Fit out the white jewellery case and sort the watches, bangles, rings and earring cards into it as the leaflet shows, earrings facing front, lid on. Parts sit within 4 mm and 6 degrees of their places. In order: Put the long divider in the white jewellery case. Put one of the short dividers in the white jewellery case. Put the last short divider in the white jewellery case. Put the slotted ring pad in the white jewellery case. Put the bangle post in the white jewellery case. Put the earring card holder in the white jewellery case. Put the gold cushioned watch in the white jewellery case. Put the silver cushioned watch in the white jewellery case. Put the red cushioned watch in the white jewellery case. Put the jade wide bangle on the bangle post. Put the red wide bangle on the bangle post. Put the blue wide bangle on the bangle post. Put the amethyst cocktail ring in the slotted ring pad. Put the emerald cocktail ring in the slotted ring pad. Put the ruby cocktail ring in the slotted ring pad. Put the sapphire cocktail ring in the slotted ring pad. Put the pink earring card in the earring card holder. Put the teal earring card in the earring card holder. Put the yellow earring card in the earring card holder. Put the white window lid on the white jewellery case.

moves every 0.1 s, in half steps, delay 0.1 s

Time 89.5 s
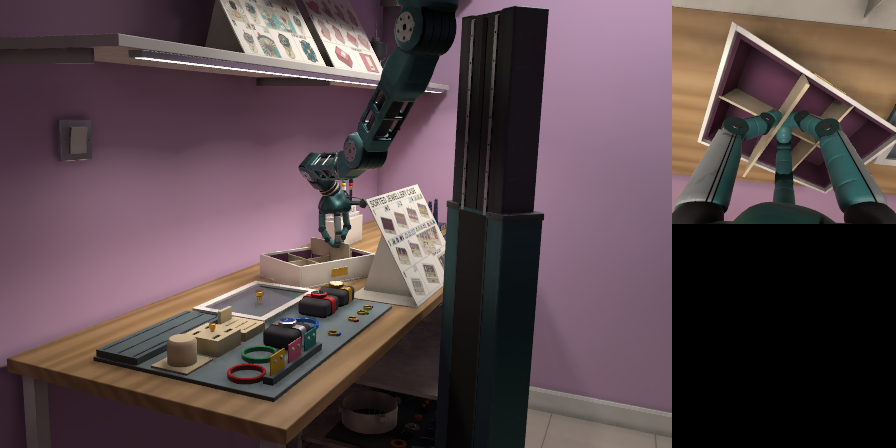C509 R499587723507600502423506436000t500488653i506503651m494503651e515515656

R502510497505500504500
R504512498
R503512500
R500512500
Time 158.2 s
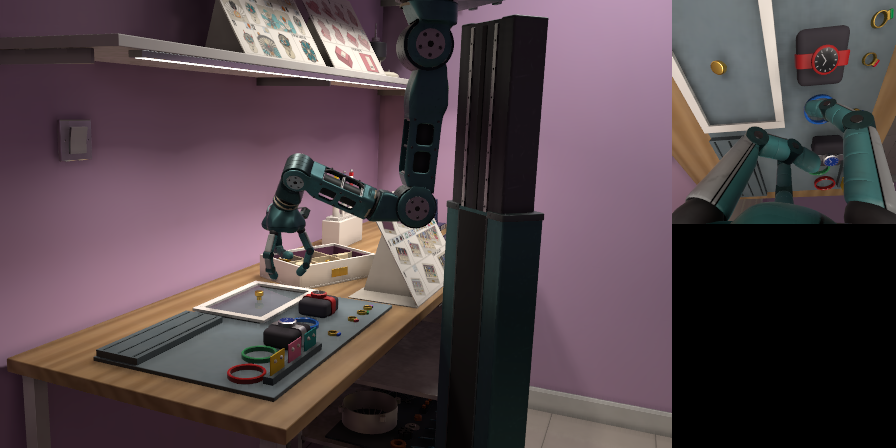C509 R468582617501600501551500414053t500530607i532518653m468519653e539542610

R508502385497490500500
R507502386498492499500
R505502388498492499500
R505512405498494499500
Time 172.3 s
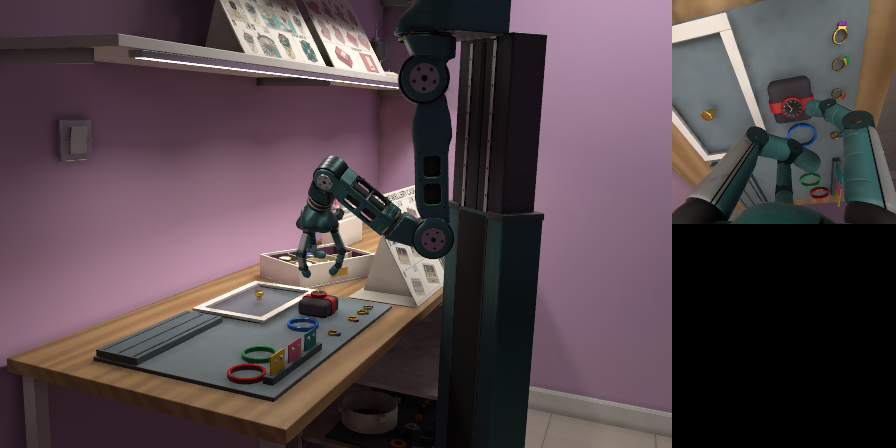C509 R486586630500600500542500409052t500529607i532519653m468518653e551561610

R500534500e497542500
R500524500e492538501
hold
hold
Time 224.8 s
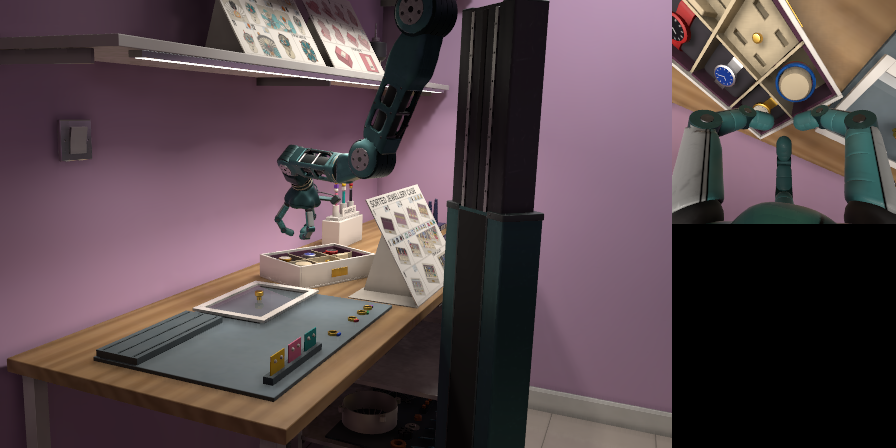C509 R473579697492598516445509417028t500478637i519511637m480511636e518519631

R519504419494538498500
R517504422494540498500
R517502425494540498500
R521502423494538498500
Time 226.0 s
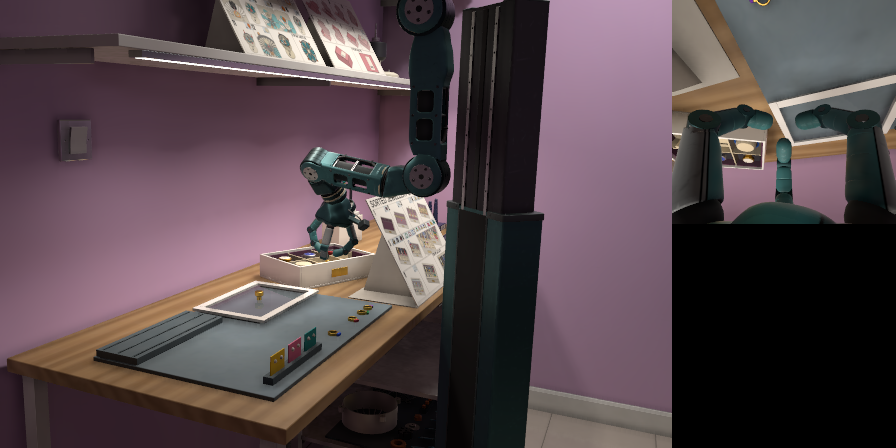C509 R496581647480596517405485473030t500477637i520512637m479512636e552524607

R584510459490536510500
R576520467488536503500
R566532473485536496500
R550546481485534491500
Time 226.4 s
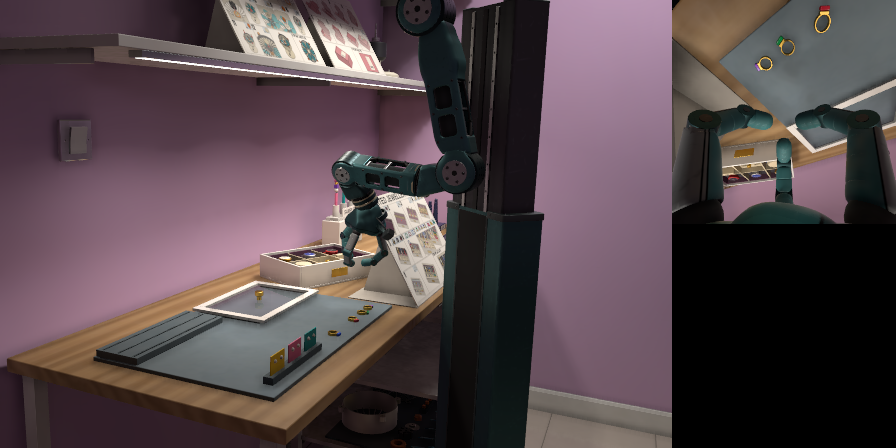C509 R511584640480597516402480496030t500477637i520512637m479512636e563521600

R533556487484534488500
R516564495483532487500
R506568499482530484500
R499560502485524483500
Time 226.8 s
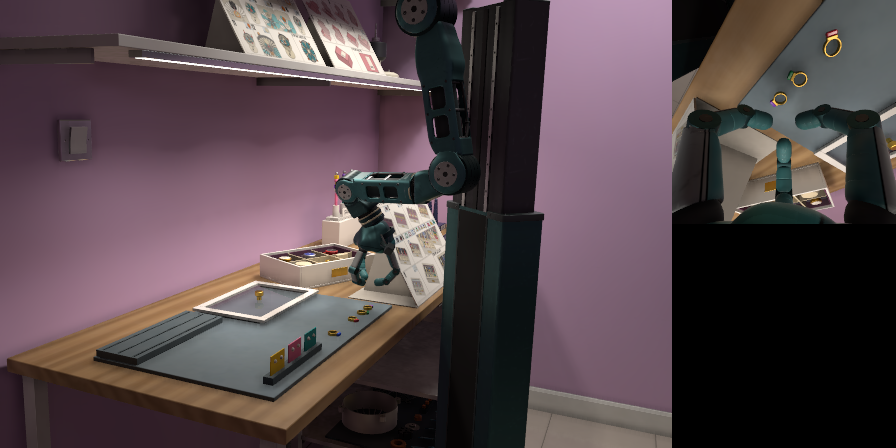C509 R518598637493600506404491525030t500477637i520512637m479512636e556523600

R499548502487516485500
R500526500492508491500
R500508500
hold
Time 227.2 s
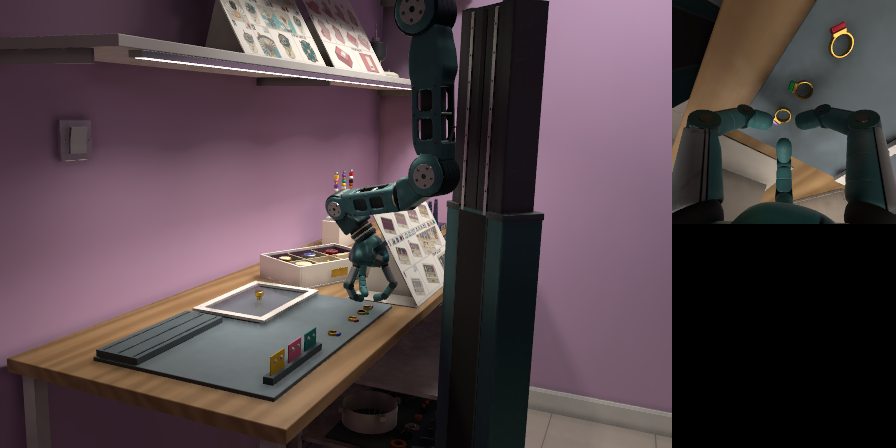C509 R518605637500600500405500533030t500477637i520512637m479512636e550524604

R500500500500500500500
R500500500
hold
hold
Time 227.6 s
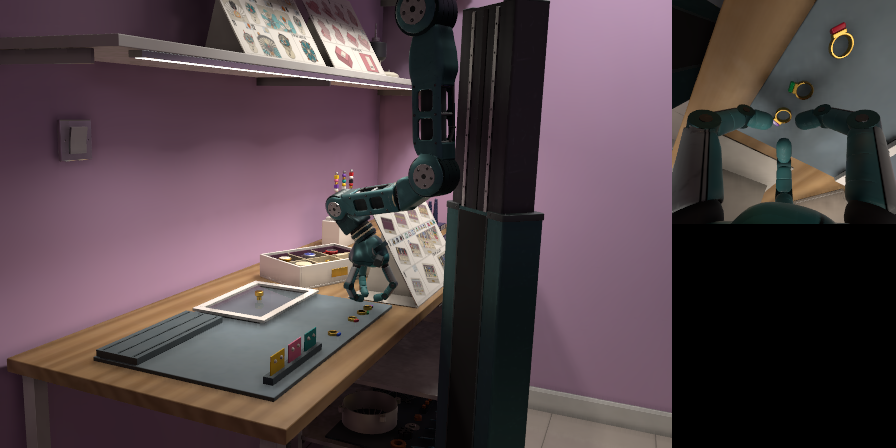C509 R518605637500600500405500533030t500477637i520512637m479512636e550524605

R501512498
R502526497
R502528497
R501524498
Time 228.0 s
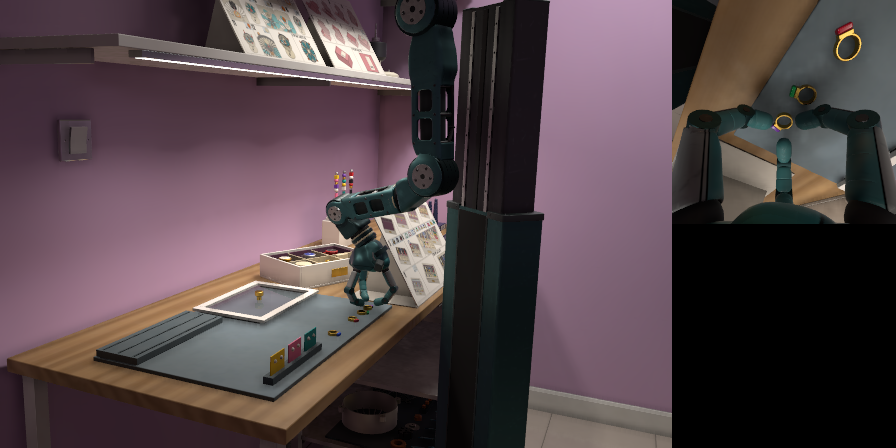C509 R518609637500600500405500533030t500477637i520512637m479512636e549524605

R498514499
hold
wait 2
Rt500506500i495497500m504498500
hold
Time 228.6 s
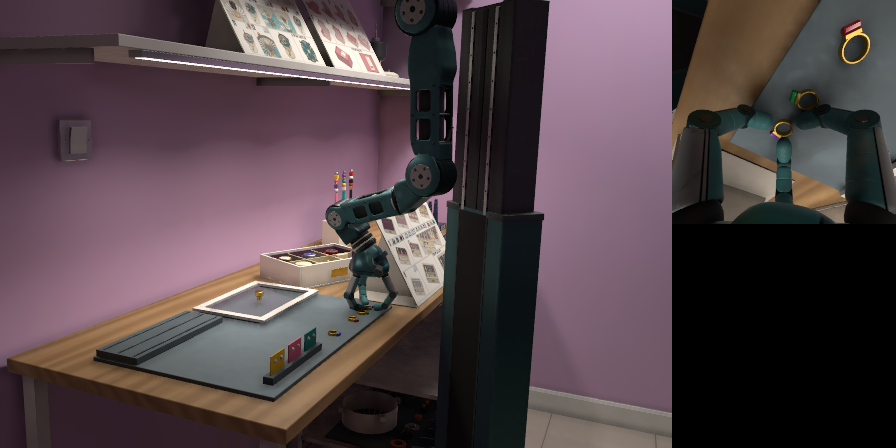C509 R518610637500600500405500533030t500477637i520512637m480512636e548524606

Rm504498500
Rt500504500i495497500m504498500
Rm504498500
Rt500499499i499499499m501500500
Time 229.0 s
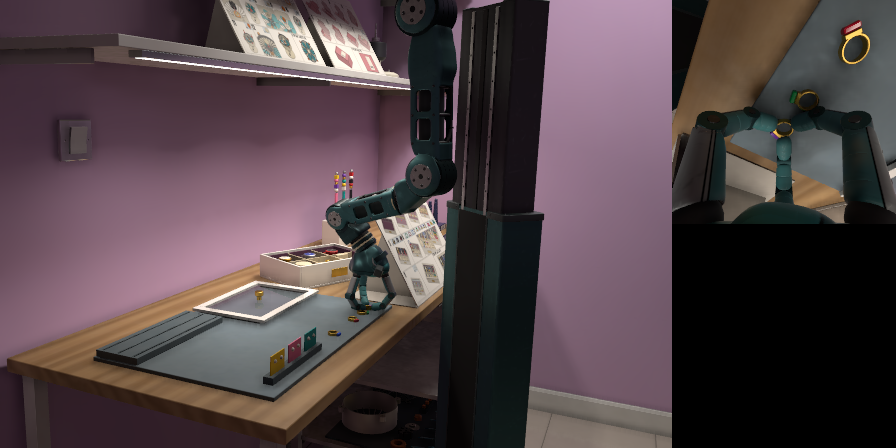C509 R518610637500600500405500533018t500484637i515508637m484509637e548524606

Rt500501498i497498497m503498498
Rt500503497i495497495m505497496
Ri495497497
Rt500502499i497498499m503498498
Ri498499499
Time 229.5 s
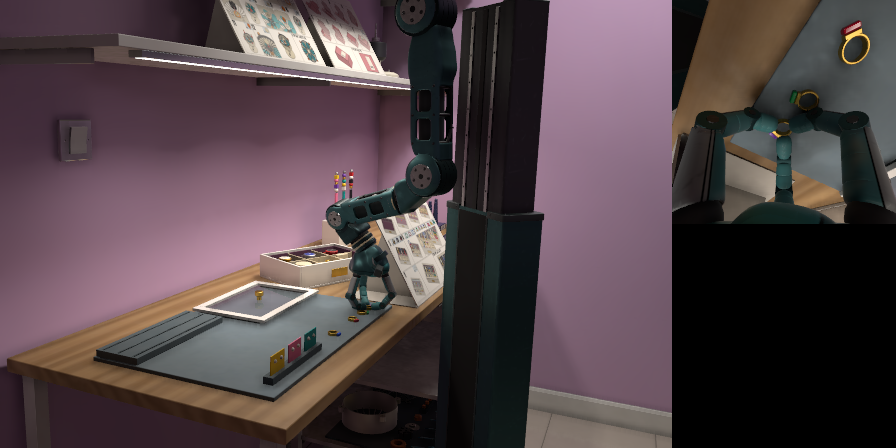C509 R518610637500600500405500533016t500483636i513508636m485509636e548524606

hold
hold
R489502501500516497500
R477500500500530497500
R470500500500536500500
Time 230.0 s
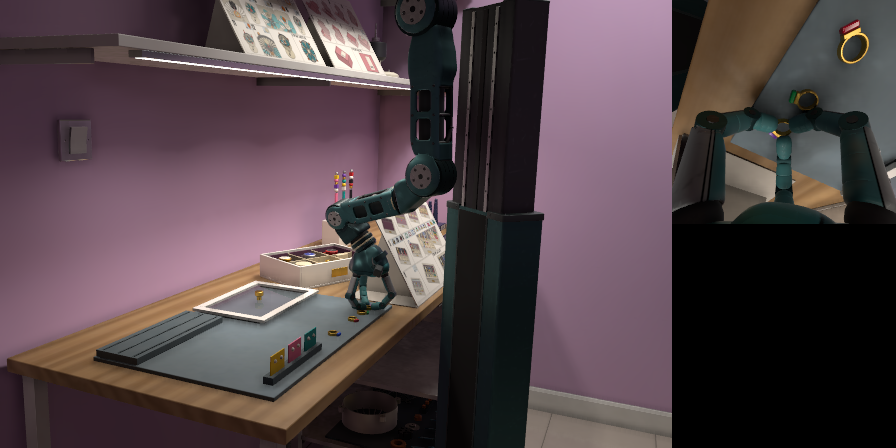C509 R517610637501600500408501539016t500483636i513508636m485509636e546524607

R468500498500536500500i498498499m502498498
R470502497500536500500i498498499m503497498
R471502498500536500500i498498499m502497498
R471500498499536502500i498498499m503497498
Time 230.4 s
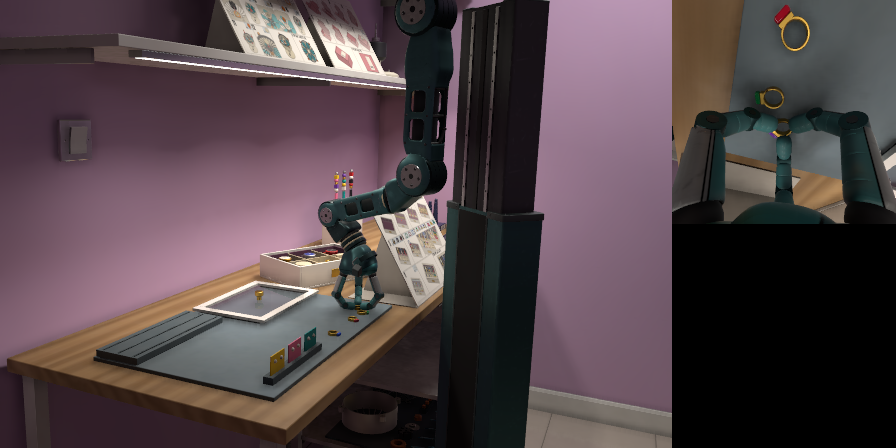C509 R510610636501600500421501562016t500483636i513508636m485509636e542525610

R470500500499536502500t500503498i498498498m503497497
R471502498500536500500i498498499m503497498
R471502498500536500500i499498499m502497498
R471500498500536500500i498498499m502497498
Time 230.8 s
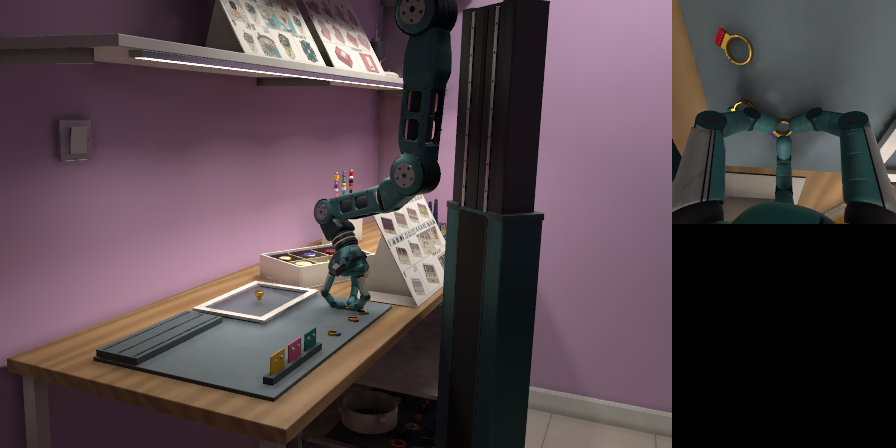C509 R505610636501600500438501578016t500483636i513508635m485509635e540524612

R471500498499536502500i498497499m503496498
R471500498499536502500i499498499m502497498
R470500500502536501500i499498499m502497498
R471502498502536501500i499498499m502497498
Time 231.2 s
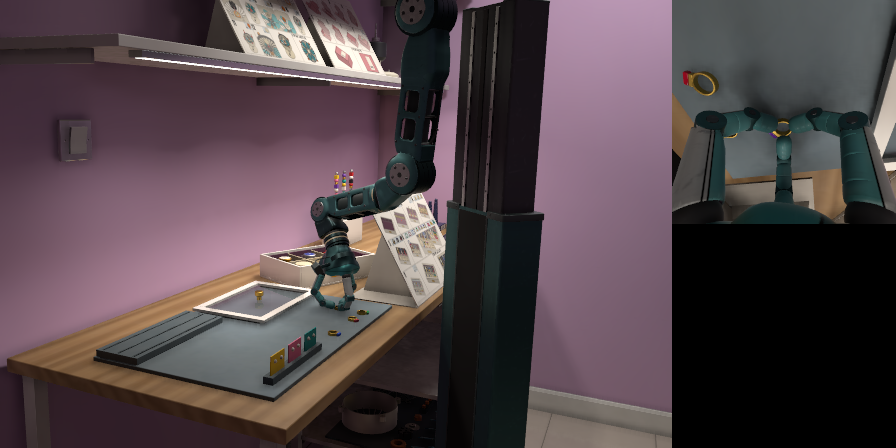C509 R499610636501600499460501592016t500483636i513508636m485509635e538524614

R474500498500532500500i499498499m502497498
R486500499499520502500i499498499m502497498
R494502501i499498499m502497498
Ri499498499m502497498
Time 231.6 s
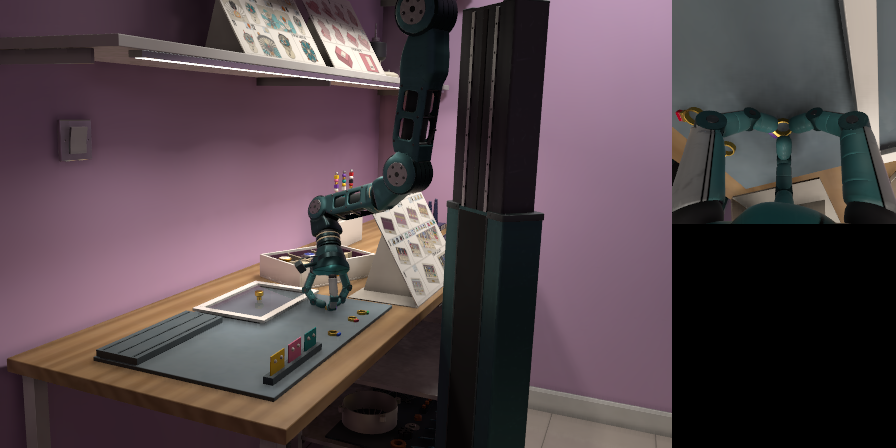C509 R494610635500600500481500598016t500483636i513508636m485509635e537524615

Ri498497499m503496498
Ri499498499m502497498
Rt500501500i499499500m501499500
Rt500499500i501500500m499500500
Rt500498500i501501500m499501500
Rt500497500i502501500m498501500
R500500500t500497500i503502500m497502500
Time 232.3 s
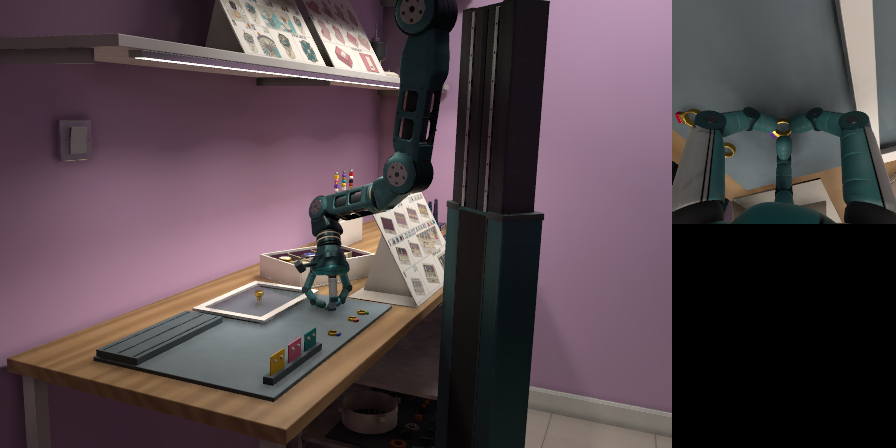C509 R494610636500600500481500598018t500482636i514508636m484509635e537524615

Rt500497500i503502500m497502500
Ri504502500m498501500
Ri503502501m499501501
Rt500499501
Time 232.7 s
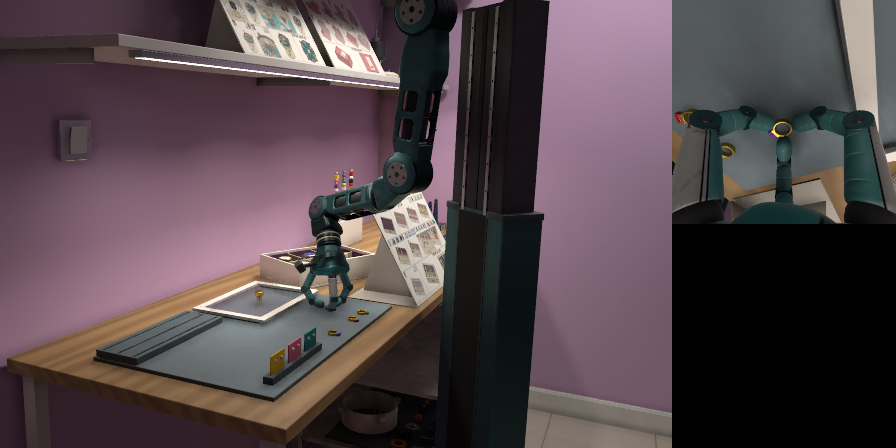C509 R494610636500600500481500598025t500479636i517510636m481511635e537524615

hold
hold
R500476500
R500452500502498501500
R500434497508498509500
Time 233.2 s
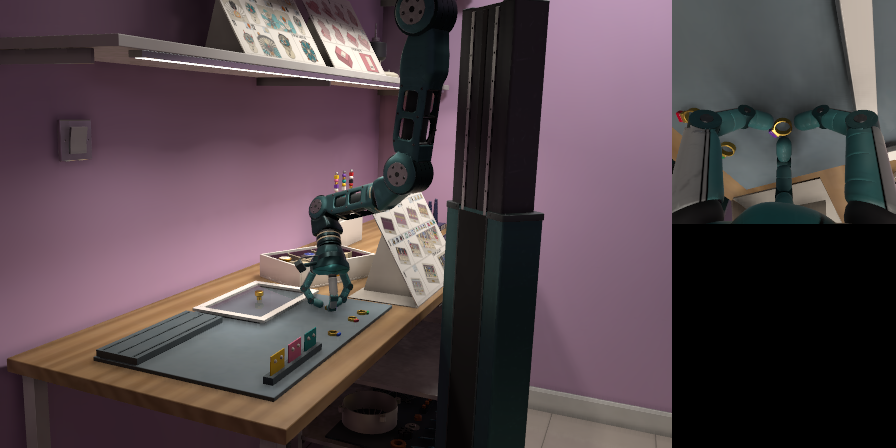C509 R494607636500600500481500598027t500478637i519511636m481511636e538524614

R500424490517500518500
R498416473517498523500
R491416455515494524500
R480430431505488516500
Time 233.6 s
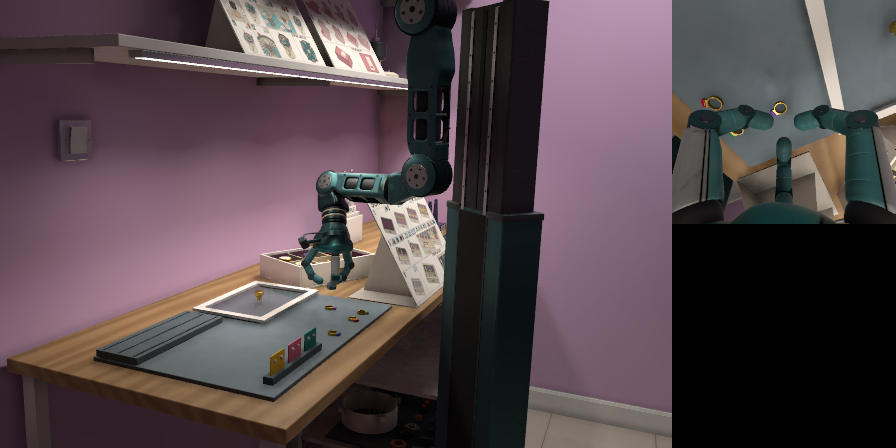C509 R493591632487599510480488597027t500478637i519511636m481511636e551524604

R469452413497484508500
R462474402491478498500
R460488398488474493500
R465494395490470490500
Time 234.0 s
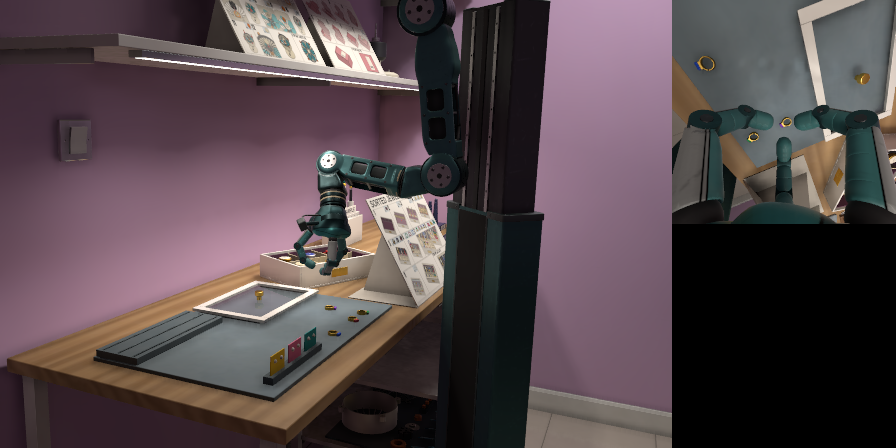C509 R486582614482598506468488594027t500478637i519511636m481511636e553524608

R472496392493468490500
R487496389496464489500
R500496389496462489500
R522496393497462490500
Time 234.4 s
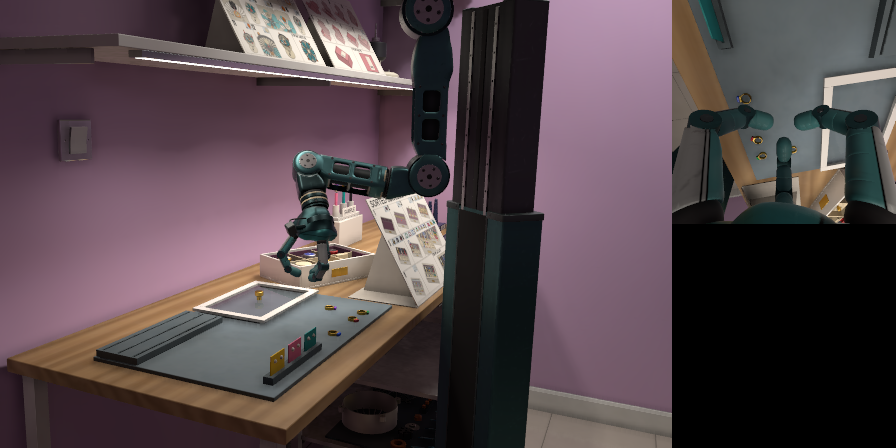C509 R482581595489599500449494586027t500478637i519511636m481511636e546524611

R543496402499464492500
R564496410500464493500
R577496420500464493500
R586496427502466491500
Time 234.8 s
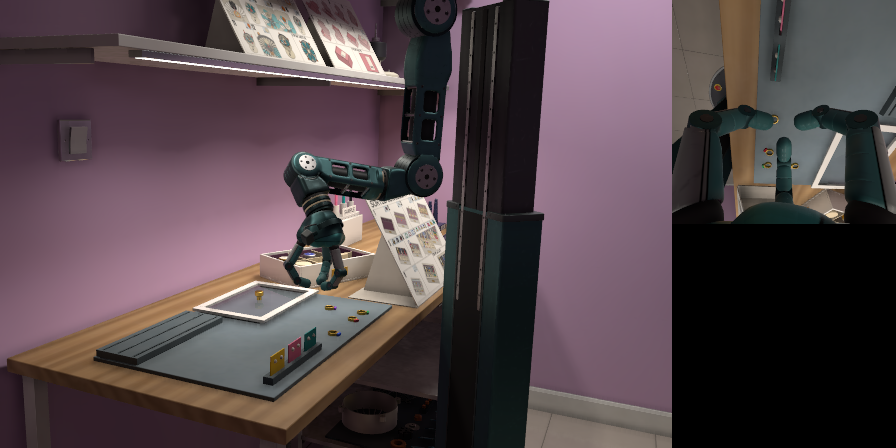C509 R490580574495600499428497570027t500478637i519511636m481511636e542525611

R588496431502468491500
R580496433502474494500
R566498437500480497500
R544506453498486499500
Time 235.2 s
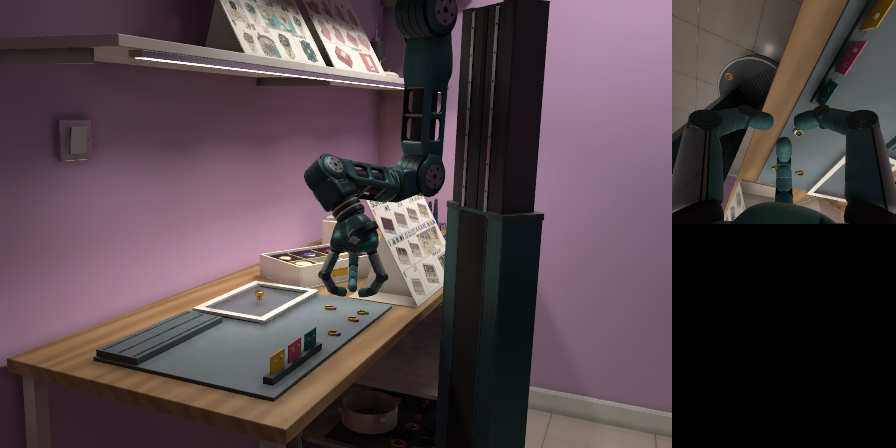C509 R509579558499600501414499551027t500478637i519511636m481511636e542525611

R525514471497492498500
R511512486
R502504494498498499500
R500500500
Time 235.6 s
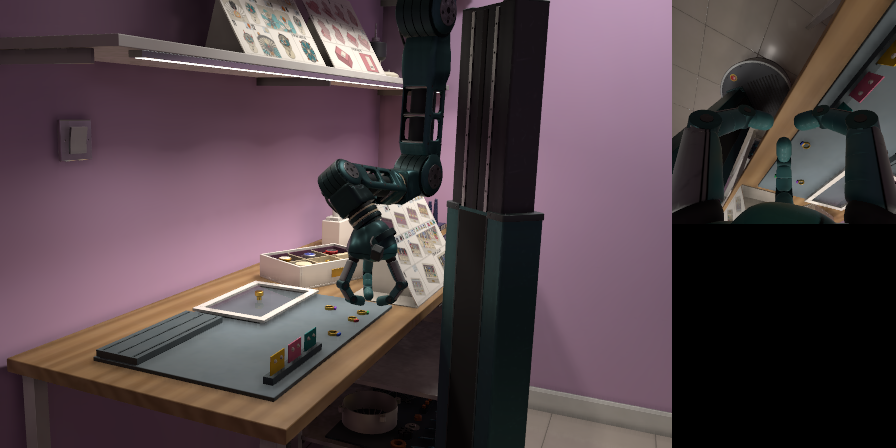C509 R514581552500600500411500546027t500478637i519511636m481511636e541525610

hold
hold
hold
B496500500
B485500500
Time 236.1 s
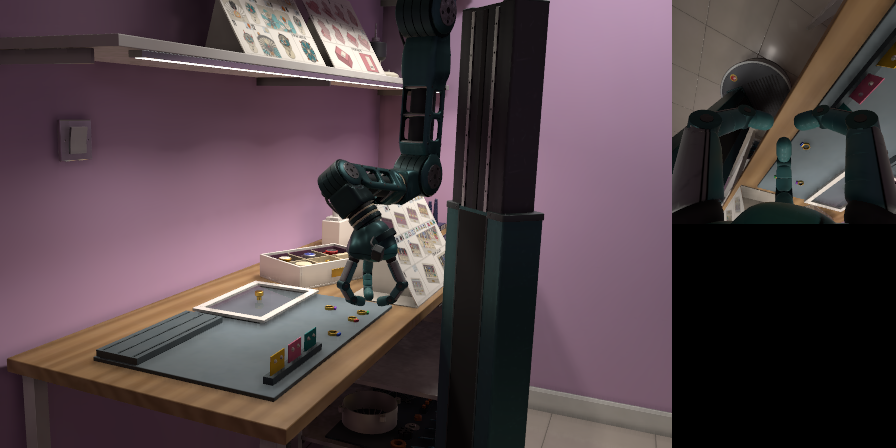C509 R514581552500600500411500546027t500478637i519511636m481511636e541525610

B469500500
B455500501
B446500501
B444500501
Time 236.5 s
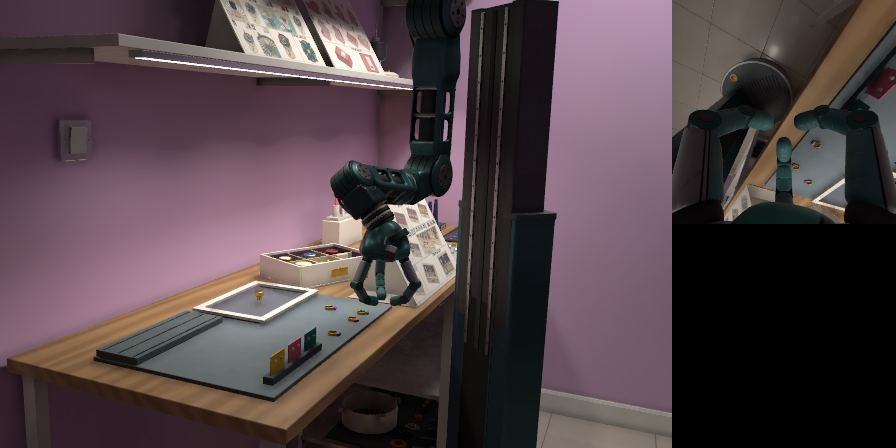C509 R526581557501600500411501546027t500478637i519511636m481511636e557525616

B448500500
B458500500
B472500500
hold
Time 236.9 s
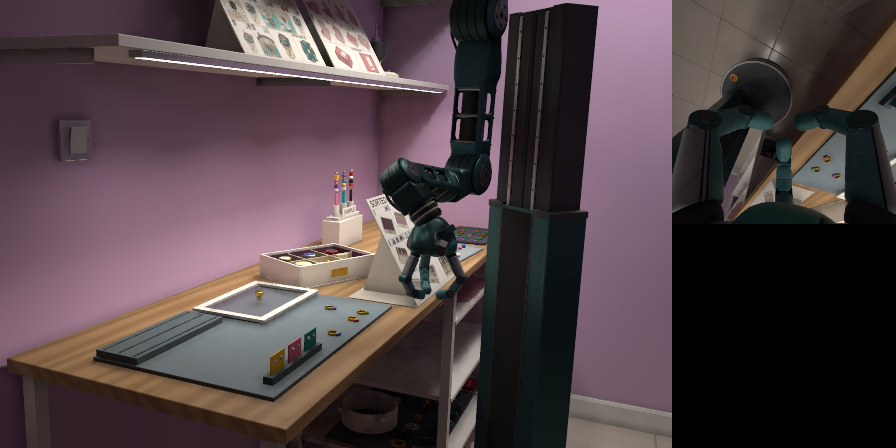C509 R546581565500600500411500546027t500478637i519511636m481511636e574525623

B499500495
B503500488
B504500479
B505500471
